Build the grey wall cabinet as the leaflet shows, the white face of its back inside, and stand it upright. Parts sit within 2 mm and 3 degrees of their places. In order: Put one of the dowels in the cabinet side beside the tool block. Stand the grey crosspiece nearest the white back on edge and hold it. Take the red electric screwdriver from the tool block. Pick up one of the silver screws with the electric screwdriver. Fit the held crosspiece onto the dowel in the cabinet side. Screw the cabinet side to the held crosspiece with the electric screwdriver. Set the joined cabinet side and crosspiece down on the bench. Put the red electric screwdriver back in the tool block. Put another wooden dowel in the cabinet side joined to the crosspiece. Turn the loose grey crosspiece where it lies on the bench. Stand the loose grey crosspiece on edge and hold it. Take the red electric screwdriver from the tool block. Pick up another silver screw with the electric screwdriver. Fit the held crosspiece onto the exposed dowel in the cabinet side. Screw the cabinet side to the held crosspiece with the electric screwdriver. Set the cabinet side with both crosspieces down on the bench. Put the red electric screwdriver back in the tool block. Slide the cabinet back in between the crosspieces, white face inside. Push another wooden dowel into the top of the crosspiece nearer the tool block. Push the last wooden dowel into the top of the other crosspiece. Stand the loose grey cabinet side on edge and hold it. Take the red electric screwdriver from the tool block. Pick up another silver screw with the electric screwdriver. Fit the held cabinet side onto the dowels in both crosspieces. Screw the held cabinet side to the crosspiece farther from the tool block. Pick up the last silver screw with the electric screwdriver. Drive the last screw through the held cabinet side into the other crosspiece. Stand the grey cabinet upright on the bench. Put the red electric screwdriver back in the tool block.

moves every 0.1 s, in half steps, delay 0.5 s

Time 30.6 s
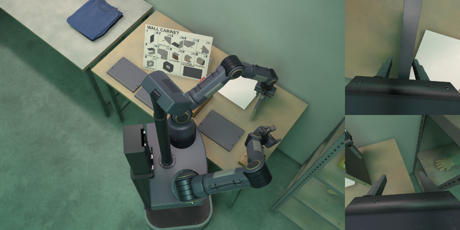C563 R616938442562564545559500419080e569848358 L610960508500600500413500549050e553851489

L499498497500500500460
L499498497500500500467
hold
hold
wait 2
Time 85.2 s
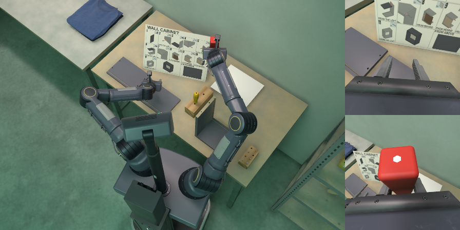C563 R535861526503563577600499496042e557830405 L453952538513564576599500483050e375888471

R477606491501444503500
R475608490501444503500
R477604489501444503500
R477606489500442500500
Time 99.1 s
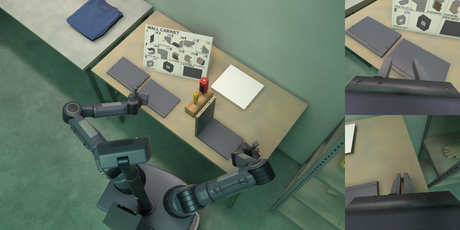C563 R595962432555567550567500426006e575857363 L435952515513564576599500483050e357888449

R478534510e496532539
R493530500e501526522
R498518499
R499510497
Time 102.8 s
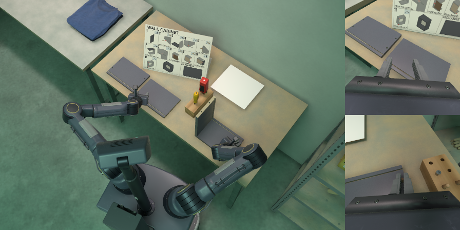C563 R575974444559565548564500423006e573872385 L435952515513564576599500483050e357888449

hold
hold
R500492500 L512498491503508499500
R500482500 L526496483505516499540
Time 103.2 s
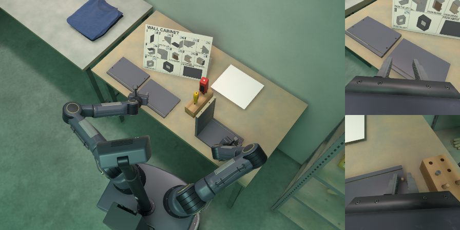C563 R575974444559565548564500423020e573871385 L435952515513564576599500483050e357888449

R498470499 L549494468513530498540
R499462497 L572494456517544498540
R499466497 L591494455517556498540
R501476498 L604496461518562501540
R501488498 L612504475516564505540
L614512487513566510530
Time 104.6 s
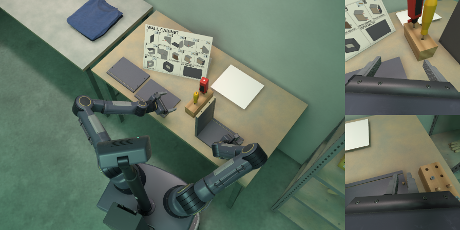C563 R575965444559565548564500423020e571863382 L479956502570555545543518411104e372885459

R498498499 L470520508501542549500
L460512516502536552500e603482479
L453502526506532554500
L447494532507528552500
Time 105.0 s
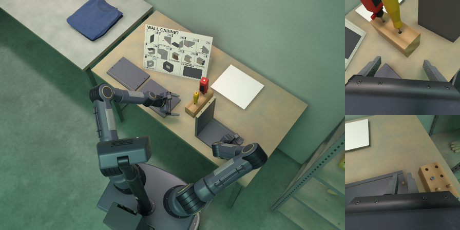C563 R575965444559565548564500423020e571863382 L488964499567573515495525403104e400865463

L451492532507522548500
L459502527505516540500
L471520518504510525500
L484534507502504513500
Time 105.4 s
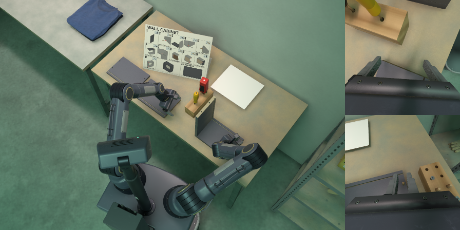C563 R575965444559565548564500423020e571863382 L483968501540592499457518412104e425857459

L493532500
L498522499
hold
L499504497
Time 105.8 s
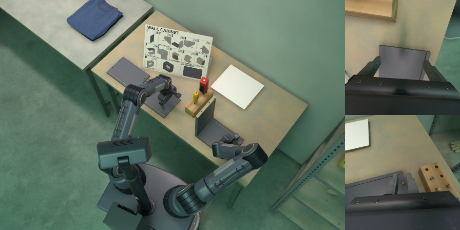C563 R575965444559565548564500423020e571863382 L473967508505600499438503421104e440858456

hold
hold
hold
hold
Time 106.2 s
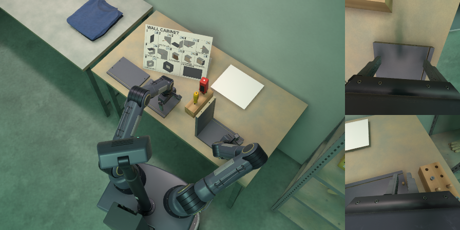C563 R575965444559565548564500423020e571863382 L471974509500600500437500423104e443863457

R498498499 L498498499
hold
L497498501
hold
R498498499
hold
L498504496
L499512495500502500500
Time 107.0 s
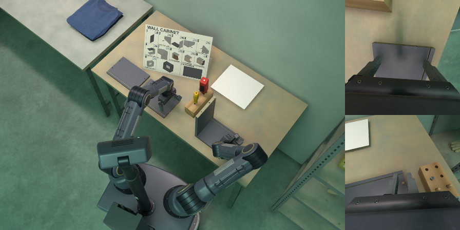C563 R575965444559565548564500423020e571863382 L471974509500600500437500422104e443863457

L499518495
L499520497
L498520499501500498500
L498516496
L494516483500510500500
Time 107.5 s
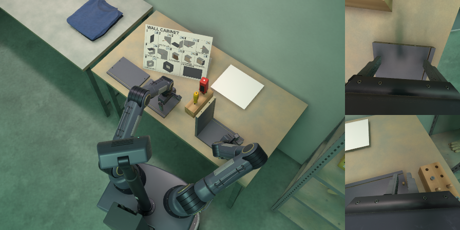C563 R575965444559565548564500423020e571863382 L471975509500600500437500422104e443864457

L485516461500526500500
L477516440500538500500
L471516430500546500500
L469516429498550499500
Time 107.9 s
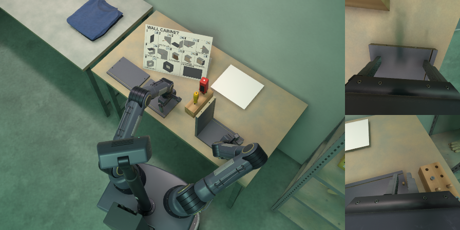C563 R575965444559565548564500423020e571863382 L471978508500600500436500423104e443866458

L466516434498552499500
L460516445500556500500
L452516459500558500500
L448516474498560499500
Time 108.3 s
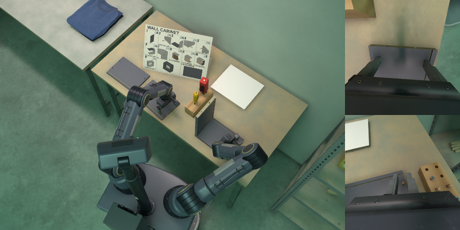C563 R575965444559565548564500423020e571863382 L469978502500600500425500434104e442862457

L445516487498562499500
L444516497500564500500
L444516505500562500500
L446516510498560499500
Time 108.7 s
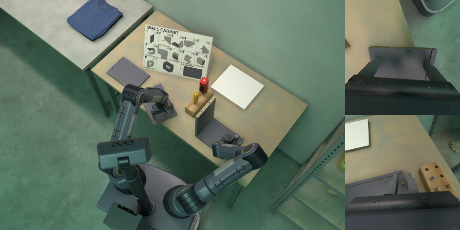C563 R575966444559565548564500423020e571863382 L463978490500600500406500467104e436855455

L448516514500562500500
L452516519500562500500
L453516526499562502500
L457516530500562500500e444532516
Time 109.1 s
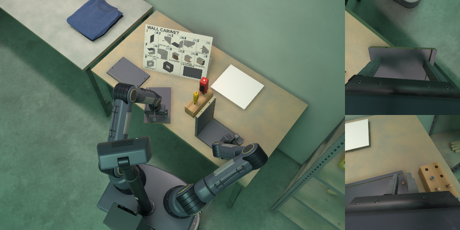C563 R575965444559565548564500423020e571863382 L454978487500600500401500513104e426853457

L459516534500564500500
L465516537500560500500
L503500499501502498500
hold
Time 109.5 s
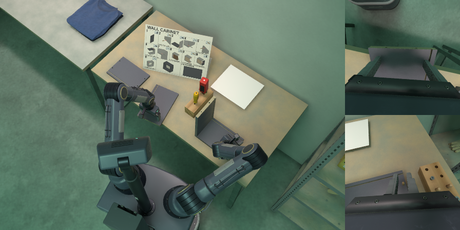C563 R575965444559565548564500423020e571863382 L444978491500600500417500556104e415854459

L500500500500500500500
R499498497
hold
R497500498 L498498499
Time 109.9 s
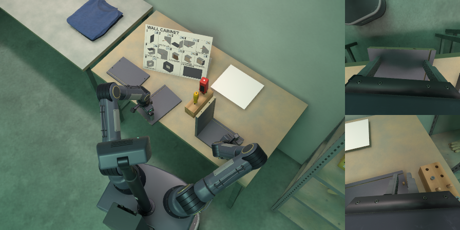C563 R575965444559565548564500423020e571863382 L439978495500600500436500577104e407857460

R487498495502502501500 L499488497
R472496488502502501540 L499474497
R448496479502504504540 L504462500497490498500
R424494472506508506540 L510458506489478498500
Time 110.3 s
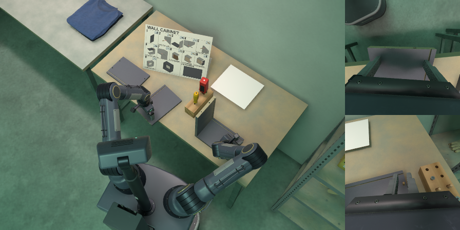C563 R575965444559565548564500423020e571863382 L439978495500600500437500577104e407857460

R405492468508510507540 L520466514479456497500
R397492466508510507540 L528480519471438495500
R396494465507510508540 L532488521468430495500
R391492465508512509533 L536488521466424494500
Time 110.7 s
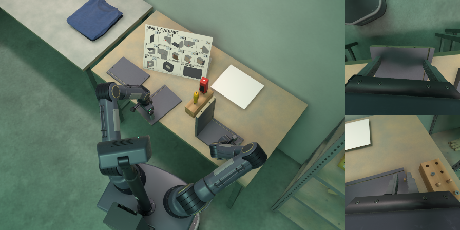C563 R571965442559565548563501422020e571863383 L439975495500600500436500577104e407855459

R394492471509512508500 L538486522465424493500
R400492481509510508500 L539486525465424493500
R408494495507510508500 L538486527466426494500
R413494510507510508500 L539486525466426494500
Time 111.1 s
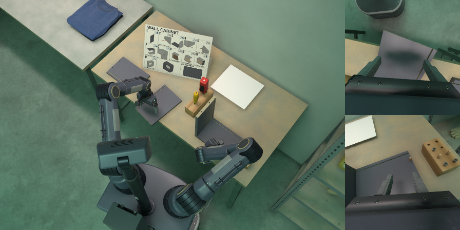C563 R550964436558566548557509418055e567867390 L444969499506599484413513548104e407857460

R420492526509512508500 L540486528466426494500
R425492537509512508500 L540486530466424494500
R432492553508510509500 L540486530466424494500
R439492566508510509500 L539484529467426493500
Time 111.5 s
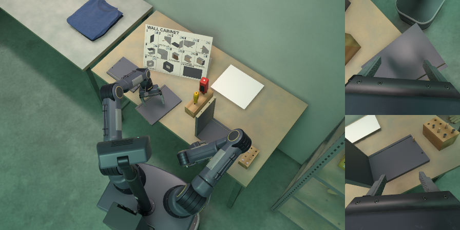C563 R527962430558567547549518415080e558876405 L453966504525591467403522488104e409867465

R444492581508510509500 L539484532467424493500
R447492592508510509500 L537484535465424493500e485512503
R451492596510510510500 L537484535465426493500
R453492600511510509500 L537486535466424494500
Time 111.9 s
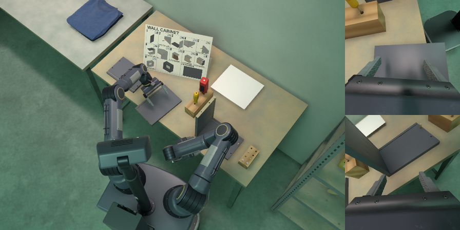C563 R510961437558567546540526412080e545882416 L461963511548581465427515433104e409875468

R457492598509510508500 L535486536468426495500
R461492588509508508500 L530488531470434496500
R472494565508506507500 L521490524477450496500
R484494539 L515492513486468496500
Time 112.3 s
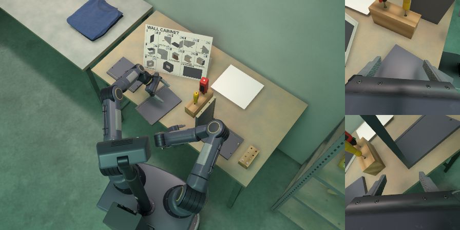C563 R498959455557569545530534411080e536884421 L469960519568570479475495403104e406878468

R492496518503500502500 L509494505494484499500
R500498504
hold
hold
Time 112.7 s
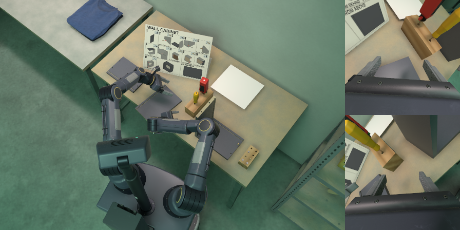C563 R489958475556569545521541411080e525887425 L476958527576565501525472407104e406875467

R501498498
hold
hold
R502498497 L502498497
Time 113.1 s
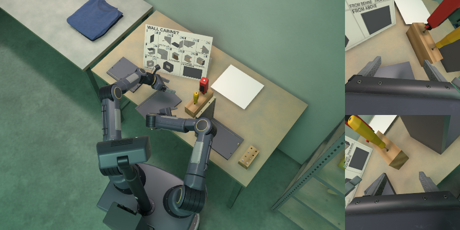C563 R487957479556569546520542412080e522887426 L478957528576564506534467412104e406873467

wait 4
B499503497
B497509492
B495516486
B493522481
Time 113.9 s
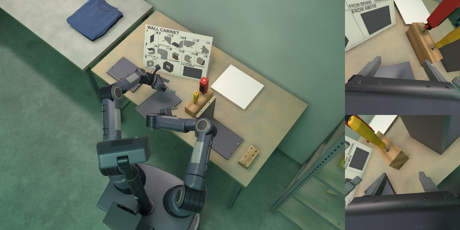C563 R487957479556569546520542412080e522887426 L478957528576564506534467412104e406873467

B491527475
B489533469
B488539464
B487544460
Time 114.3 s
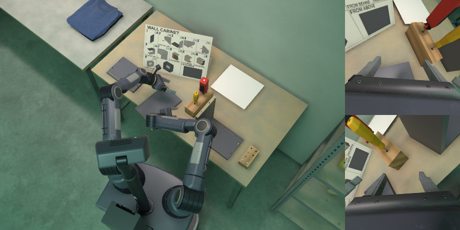C563 R487957479556569545519542411080e521887425 L478957528576564505533468411104e406873467

B485550455
B484553453
B483557448
B482562444
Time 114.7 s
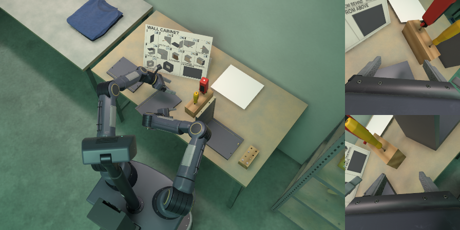C563 R484957477560569540511542410080e514887421 L479957527576564498525468409104e402873472

B482564443
B481567439
B481567439
B481570437
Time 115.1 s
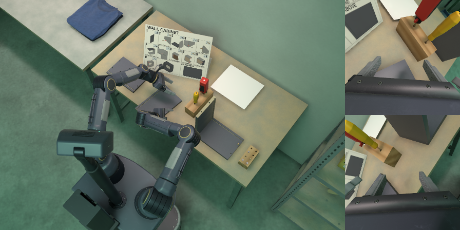C563 R478957476565569532499542409080e501887416 L480957525575564488513468406104e397873481

B480571436
B480569438
B481569438
B481568438
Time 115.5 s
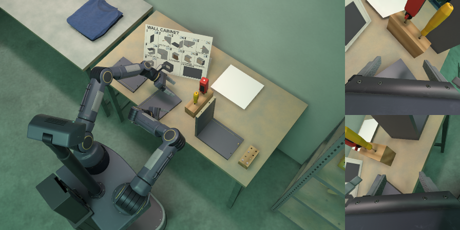C563 R471957474570569520483542411080e484887412 L482957523572564475496467406104e392873494

B481566440
B482564442
B483561445
B483559447
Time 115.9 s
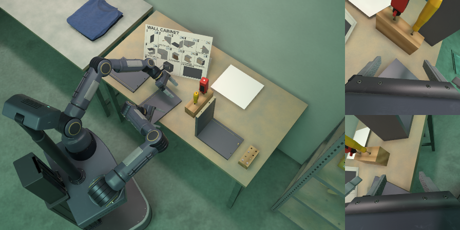C563 R463957474572569506466542416080e463887411 L483957520566564461478467408104e389873508

B484555450
B486548456
B486545459
B488538465
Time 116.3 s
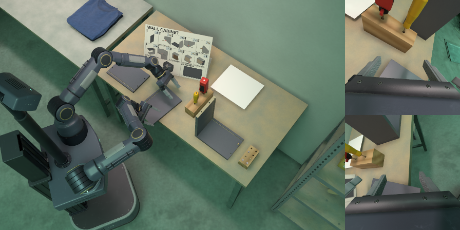C563 R456957476572569493452542423080e445887413 L484957517558564450462467414104e390873523

B489534469
B491528475
B493522480
B495516485
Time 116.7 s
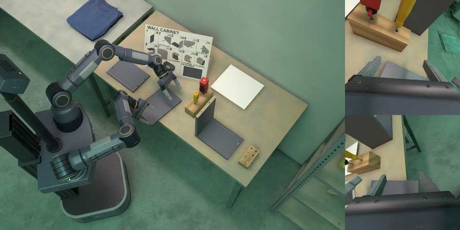C563 R451957478570569482441542431080e430887417 L484957515550564442449467420104e392873534

B497509491
hold
hold
hold
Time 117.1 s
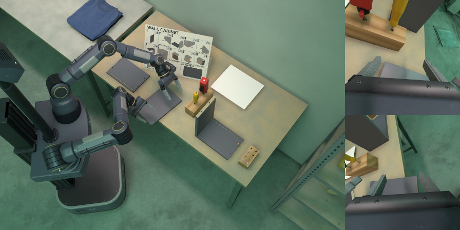C563 R447957480568569477435542437080e420887421 L484957513545564438443467425104e394873541

hold
R503526502 L504524500
R511552502500502500500 L513550498
R509558501 L509558496500502500500
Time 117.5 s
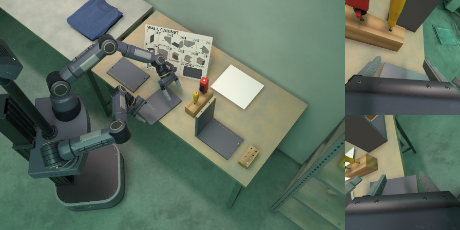C563 R447957480568569475434542438080e418887423 L484957513543564437441467426104e395873543

R503544502 L499544497
R499530502 L495530497501500498500
R498518499 L498518496
hold
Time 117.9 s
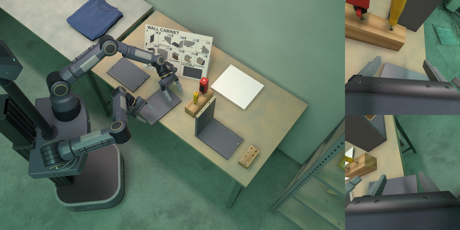C563 R447961480568569475434542438080e418889423 L485961513543564437441467426104e395875543

hold
hold
R498502499 L497502498
R501506498 L495506497
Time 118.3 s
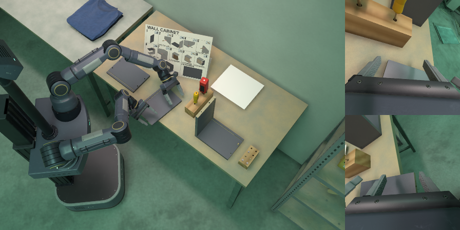C563 R449970481568569474433542439080e417895426 L485970513543564437440468427104e398884543

R504510500 L494512494
R506514501 L493514492
R507512504 L490512490
R509506505 L487506490
R509502508 L487500490
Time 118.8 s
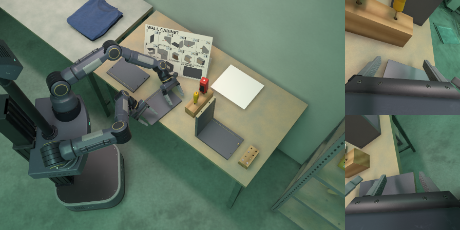C563 R449971481568569474433542439080e417896426 L485971512543564437440468426104e398885543

R510500510 L486498488
R508498509 L488498489
R508494509 L486496485
R506478510 L486482485
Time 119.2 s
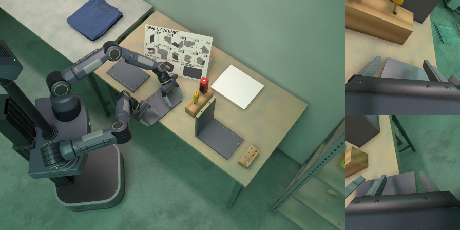C563 R450974482567569474433542439080e417898427 L484974511543564437440468426104e398886543

R503458511 L483462486
R498442515 L478446490
R496434519 L475440495
R492430526 L472436500
